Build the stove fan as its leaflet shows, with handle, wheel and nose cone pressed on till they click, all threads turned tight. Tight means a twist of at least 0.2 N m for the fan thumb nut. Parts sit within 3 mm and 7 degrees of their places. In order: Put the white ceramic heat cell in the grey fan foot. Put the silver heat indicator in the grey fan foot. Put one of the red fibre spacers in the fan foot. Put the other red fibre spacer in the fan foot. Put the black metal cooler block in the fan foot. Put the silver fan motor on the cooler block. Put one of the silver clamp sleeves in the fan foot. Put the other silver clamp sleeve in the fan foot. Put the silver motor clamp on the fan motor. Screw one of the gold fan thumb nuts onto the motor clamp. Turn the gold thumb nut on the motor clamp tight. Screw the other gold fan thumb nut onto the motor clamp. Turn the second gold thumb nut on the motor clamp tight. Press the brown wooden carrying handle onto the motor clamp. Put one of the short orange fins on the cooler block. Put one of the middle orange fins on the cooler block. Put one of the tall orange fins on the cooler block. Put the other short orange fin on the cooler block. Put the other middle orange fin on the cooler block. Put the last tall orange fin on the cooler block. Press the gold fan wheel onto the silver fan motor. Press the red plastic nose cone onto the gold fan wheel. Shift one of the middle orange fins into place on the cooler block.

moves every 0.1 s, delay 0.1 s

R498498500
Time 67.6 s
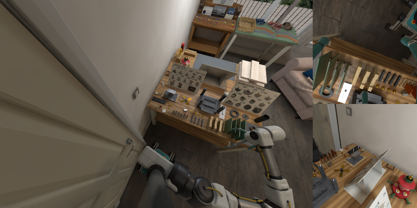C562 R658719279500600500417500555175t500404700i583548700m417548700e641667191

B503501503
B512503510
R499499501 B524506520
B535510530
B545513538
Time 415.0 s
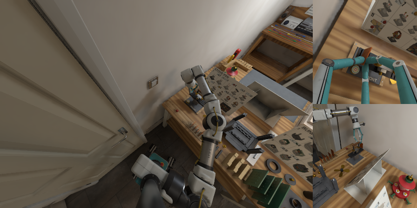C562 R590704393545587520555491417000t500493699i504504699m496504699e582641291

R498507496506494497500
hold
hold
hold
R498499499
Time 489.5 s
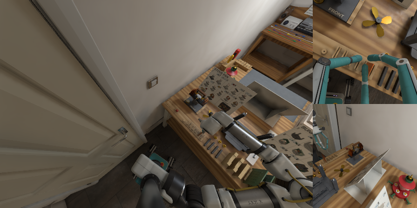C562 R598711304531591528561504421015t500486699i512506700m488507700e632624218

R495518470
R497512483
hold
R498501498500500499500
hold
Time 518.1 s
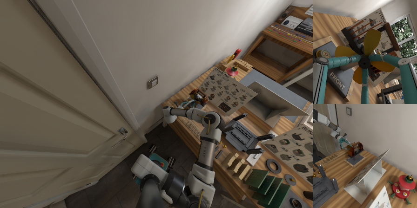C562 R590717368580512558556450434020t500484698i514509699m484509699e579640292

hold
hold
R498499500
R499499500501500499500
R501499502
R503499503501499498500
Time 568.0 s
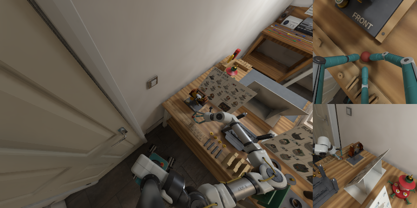C562 R596742340463588530568548444028t500479698i517510698m483510698e635658232

R498509507500477500500t500498501
R496509504501488500500t500496501i505503501
R494509503t500503500i497499500m502499500
R496506502500498499500t500505500m505497500
R497503501t500505500i496498500
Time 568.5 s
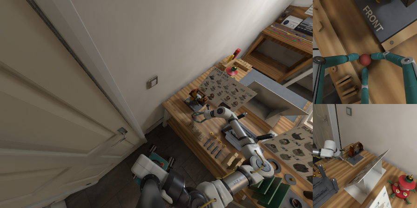C562 R595746342457587522577549459027t500480699i517510699m482510700e632663238

Rt500505500i496498500m504497500
Rt500501499i499499499m502499499
Rt500506498i492495497m509495497
Rt500511496i486492495m515492494
Rt500512496i485492495m515491494
Rt500509497i489494496m512493496
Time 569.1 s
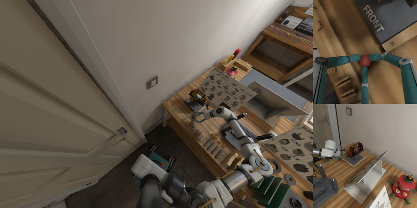C562 R595747342457588522578548459023t500482699i515509699m484509699e632663239

hold
hold
R499496500
R499493500
R499490500
R498490500
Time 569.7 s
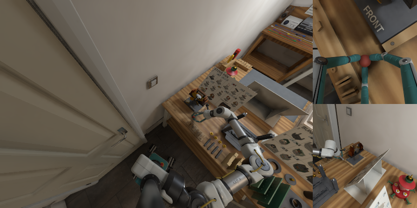C562 R595745342457588522578548459023t500482699i515509699m484509699e632662238

R498492500
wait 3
R499499499
hold
R499493499
R498482500e501491498
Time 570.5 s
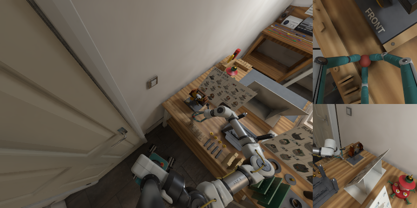C562 R595744342457588522578548459023t500482699i515509699m484509699e633662238

R495472502504503495500e503480493
R491469504510508487500
R487470507515512479500
R485474508518515475500
R483478509519516474500t500509498i488493496m513493495
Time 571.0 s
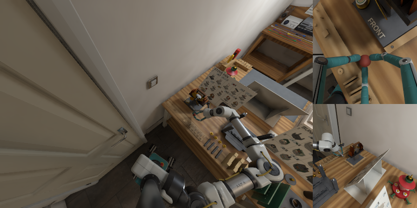C562 R594734344474590535581540457023t500482699i515509699m484509699e634649234

R483482509520516474500t500511497i486492495m515492494
R483485510520515474500t500512497i484491495m517491494
R484488511520515473500t500513496i483491494m518490493
R485489513520516473500t500512496
R485489515521517473500
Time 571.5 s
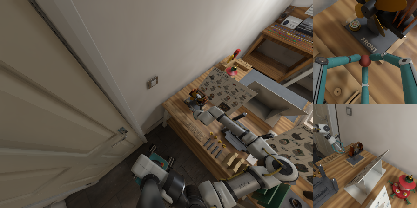C562 R591728350517579559582521447022t500483699i515509699m485509699e627633245

R485488517522517473500
R485490517522517473500
R485492518522517472500
R485494518521518472500e432523575
R486494521521518472500e419518573
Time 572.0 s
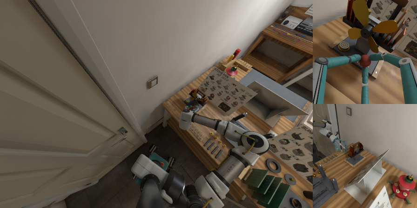C562 R589722357556546569574509434022t500483699i515509699m485509699e608638273

R487493524521517472500e408515567
R491494524518515476500e416514552
R498494522513510483500e439511533
R503495516507506491500t500509498i485492495m515491495
R505497508503503496500t500507498i487494495m512493496
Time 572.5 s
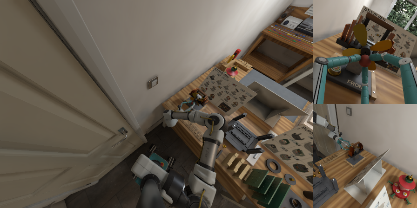C562 R588718365578508562562504422022t500483699i515509699m485509699e580642292

R503498503
hold
Rt500508498i488494496
hold
R499499500
R501499501
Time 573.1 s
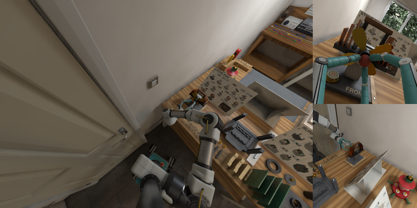C562 R589717367579505561561504421023t500482699i515509699m484509699e579643293

R503499502500499499500
R504500503
R504500503
R503499502
hold
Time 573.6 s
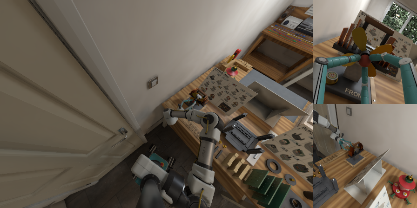C562 R591718368579505562562504421023t500482699i515509699m484509699e579643293

hold
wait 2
R499499500501499500500
R500499500501498500500
R500499501
R501498501
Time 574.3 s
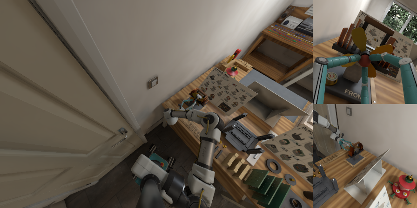C562 R591717368578504563562504422023t500482699i515509699m484509699e580642292

R501498502
R502499502
hold
hold
hold
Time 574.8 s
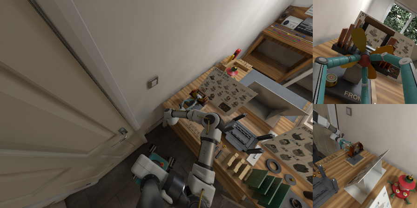C562 R592717369578504563563504422023t500482699i515509699m484509699e581642292

R500499500t500510497i486492495m515493495
R500499501t500515495i480488492m522489492
R501499502t500516495i479488491m522489491
R502498502m522488491
R503498503t500517494i477487490m523487490
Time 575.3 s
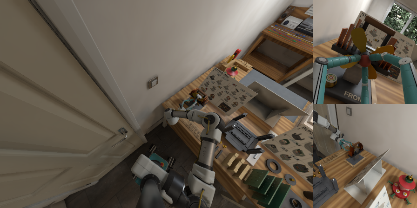C562 R593717370577504563563504422022t500483699i515509699m485509699e581642292

R504499503t500519494i474486489m526485489
R505499504t500522492i471484487m529484487
R506499504t500523491i470484486m531484486
R507499505
R508499505t500522492
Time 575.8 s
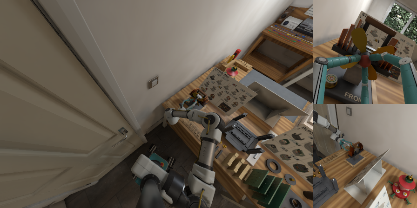C562 R594717371577504563563504423021t500484698i515509698m485509699e582643292

hold
R508499504
hold
hold
Rt500522492i471483487m530482486
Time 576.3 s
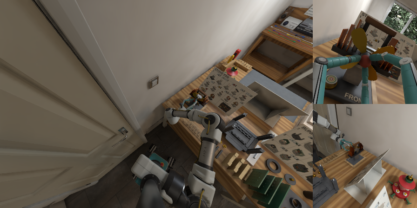C562 R594717371577504563563504422021t500484698i515509698m485509698e582643293

hold
R506499503
R504499501
R502499500
R500499498
R498499497
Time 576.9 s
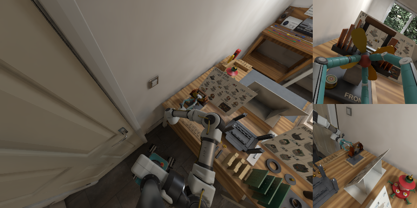C562 R594717370577504563563504422021t500484698i515508698m485509699e582643292

R496499495
R495499495
Rt500516495i479488492m522488491
Rt500518494i476487491m524486490
Rt500521493i473485489m527485488
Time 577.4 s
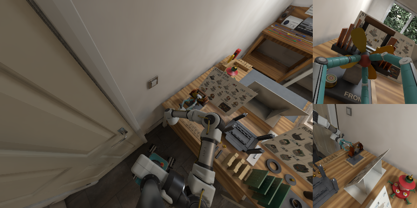C562 R593717369578504563563505422022t500483698i515508699m485509699e580642292

Rt500524491i470484487m530483486
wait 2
R498499499m531483486
R499499500t500518494i478487491m523487490
Rt500506498i492496497m508495497
R499499500t500499500i501500500m499500500
Rt500499500i501501500m499501500
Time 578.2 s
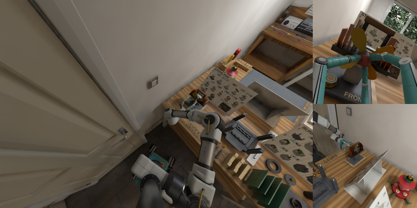C562 R593717370578504563563504422025t500482698i517510699m483510699e581642292

Rt500498500i501501500m499501500
Rt500498500i501501500m498501500
Rt500497500i502501500m497501500
Rt500498500i502501500m498501500
hold
Rt500499500i502501500m499501500
R498498499t500498501
R496498497t500498501m499501500
R493498495t500498501
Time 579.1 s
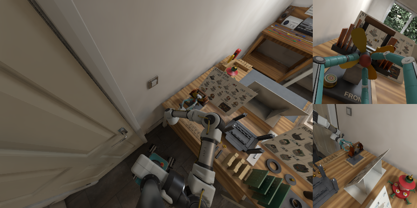C562 R593717369578504563563504422034t500477699i521512699m480512699e581642292

R489498492
R486498489
R484498488
R484498488
R488499491
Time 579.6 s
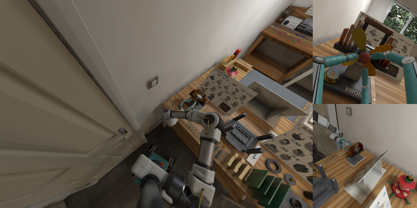C562 R589717366577504563563504422035t500476700i521512699m479512699e579642293

hold
R497499498
hold
hold
R502491496498499504500t500494500i505503500m495503500
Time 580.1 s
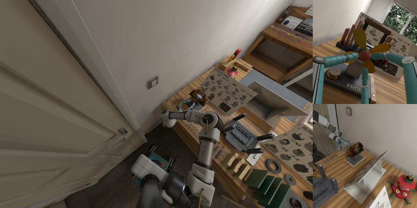C562 R586717364577504563563504422035t500476700i521512699m479512699e578642293

R506484493497497510500t500490500i509505500m491505500
R514474491495495520500
R520469492493494529500
R523466494491494535500
R524467495490494537500
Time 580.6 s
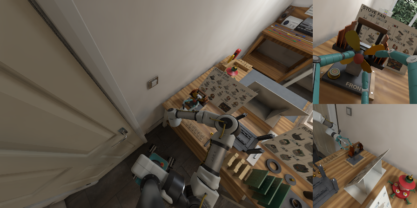C562 R592710362569531566564517425055t500466700i529517699m471517699e597626278

R523468497489495538500
R524469499488496538500e558484424
R525469503487498539500
R527469506487499538500
R527474510489499532500
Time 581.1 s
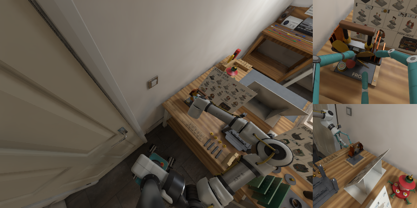C562 R601701362539571559552536422055t500466700i530517699m470517699e620620250

R524482513492499524500
R515494515495499514500
R505504515498500507500
R500507511
hold
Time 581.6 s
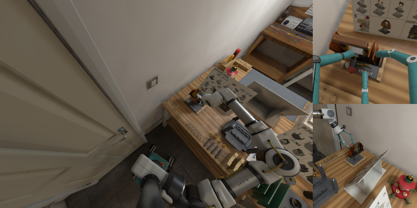C562 R605700367521582553544540420055t500466700i530517699m470517699e623625247

hold
hold
hold
R498501500
R497503501
R497505501
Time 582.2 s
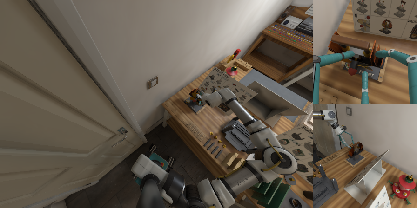C562 R606701367522582553544541420055t500466700i530517699m470517699e623626248

R497505501
R498504500
R498503500
hold
hold
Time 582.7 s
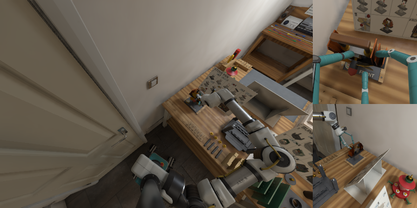C562 R605703368522582553544541420055t500466700i530517699m470517699e623627248

R499500499
hold
R500500498i500501501
R500499497
R500499497
R500498498
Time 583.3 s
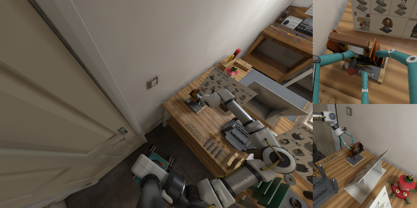C562 R606703367522582553544541420056t500466700i530518700m470517699e624627247

R500498498
hold
hold
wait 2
R498497500
R498495500
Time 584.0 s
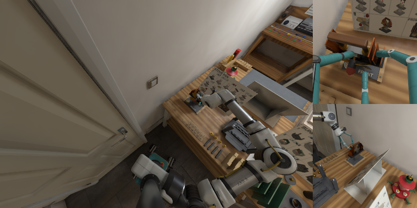C562 R606703366522582553544541420056t500466700i530518700m470517699e624627247

R497495502
R496495503
R495497504
R495498503
R496499502
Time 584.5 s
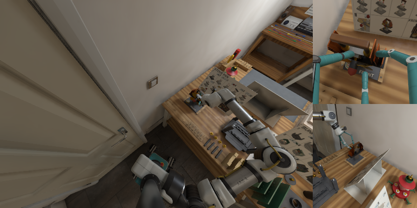C562 R605702368522582553544541420056t500466700i530518700m470517699e623627248

R497499501
R498499501
hold
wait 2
R498500500
hold
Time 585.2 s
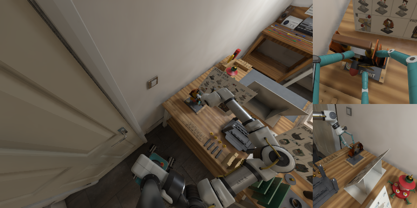C562 R605702368522582553544541420056t500466700i530518700m470517699e623627249

R498501500
R498501500
Ri500499499
R499501499
Ri499499499
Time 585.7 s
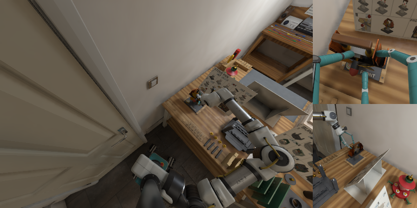C562 R605702368522582553544541420056t500466700i531517699m470517699e623627249

hold
R500499498i498500500
hold
hold
hold
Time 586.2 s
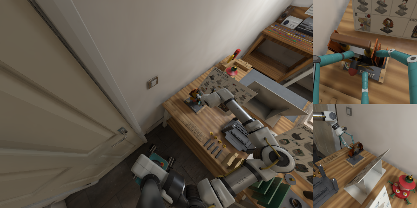C562 R605703368522582553544541420055t500466700i530517699m470517699e623627248

hold
R500490497t500497500i501502501m498501500e501497496
R503482495500501502500i502502501e502494492
R508476494498507511500m498501500
R514476495496514521500
R519480496493521529500
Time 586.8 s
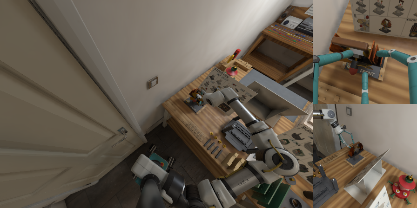C562 R608696366515586549530544415060t500463700i531519700m468518699e624626246

R522484497491526534500
R524490498488529535500
R524496499486530535500
R521506501484528532500
R517514502485526527500
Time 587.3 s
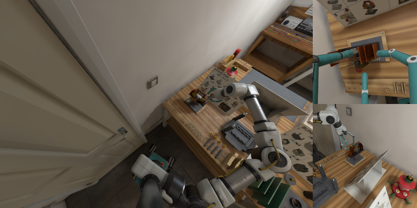C562 R616694364490594534479531407060t500463700i531519700m468518699e624634250

R510519503489518518500
R503520503494510509500
R499514502
R498507501
hold
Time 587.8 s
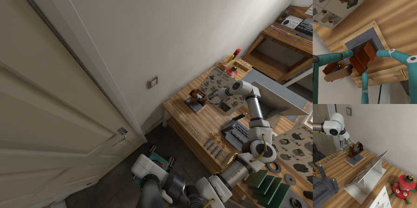C562 R617701365479594527460517410060t500463700i531519700m468518699e622640256

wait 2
R498502499
R498505500
R498508500
R498508500
R498506500
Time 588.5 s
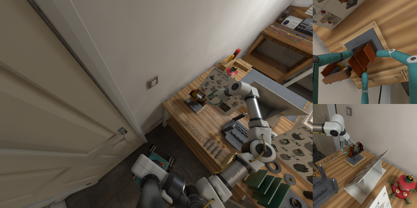C562 R617703365479594527460517410060t500463700i531519700m468518699e622641256

R498504500
R498502500
hold
R498500499
hold
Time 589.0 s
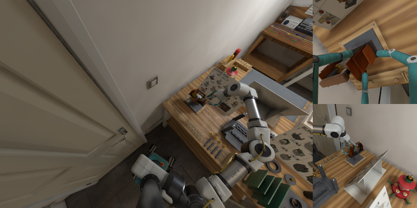C562 R617705365479594527460517410060t500463700i531519700m469518699e622641256

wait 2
Rt500501500i499499499
Rt500505499i493496498m506497499
Rt500508499i490494498m509495499
Ri491494498m509495498
Rt500507499i493496499m508495499
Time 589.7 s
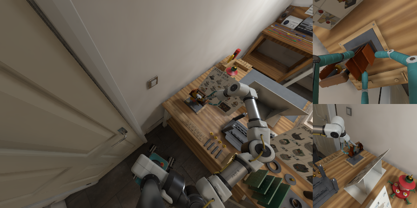C562 R617705365479594527460517410048t500468699i524514698m473516699e623642256

Ri497498500
Rt500504500i500500501m504495500
Rt500503500i503501501m502495500
Rt500502500i504502501m501496500
Rt500502500
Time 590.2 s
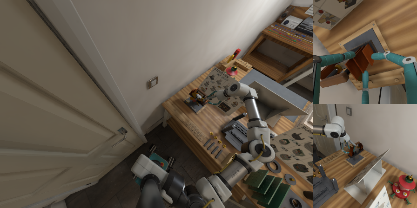C562 R617705365479594527460517410046t500468699i521512698m473517700e623642256

Rt500501500i503502501
Rm501497499
Rm501498499
hold
Ri501501500
R499498499m501498500
R500498498
R501498497
R501499496t500501500
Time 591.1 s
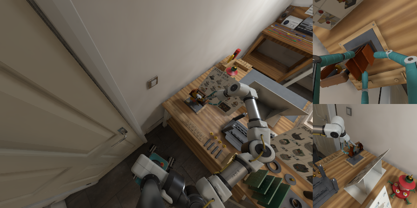C562 R618705364479594527460517410050t500468700i525515699m472517699e623641256

R501499496
R501499497
hold
hold
R499499499m502499500
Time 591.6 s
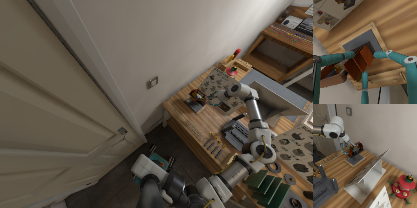C562 R618705364479594527460517410050t500468700i525515699m472517699e623642255

hold
hold
R499499499
R499499498
hold
hold
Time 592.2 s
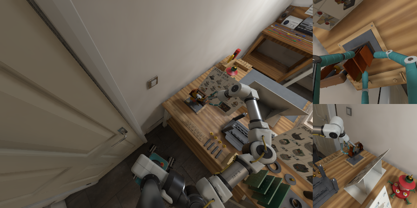C562 R619705363479594527460517410050t500468700i525515699m472517700e624642254

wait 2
R498498500
R498498501
R497499501m501498500
R497499502
R497499501
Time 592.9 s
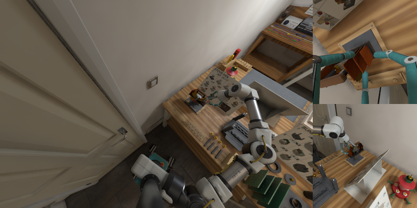C562 R618705364479594527460517410050t500468700i525515699m472517700e623642255

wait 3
Rm501499500
Rt500501500m500501500
Rt500499500i501501500m499501500
Rt500498500i502501500m498501500
Rt500497500i503502500m497501500
Rt500496500i504502500m497501500
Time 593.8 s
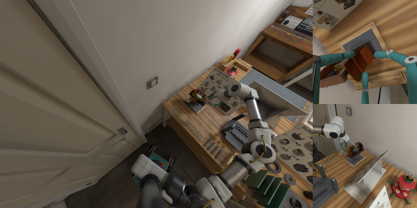C562 R618705364479594527460517410054t500466700i527516699m470518700e623642255

Ri505502500
hold
Ri502501500
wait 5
R499492499t500499500i502501501m498501500
R499486499t500498500i502502501
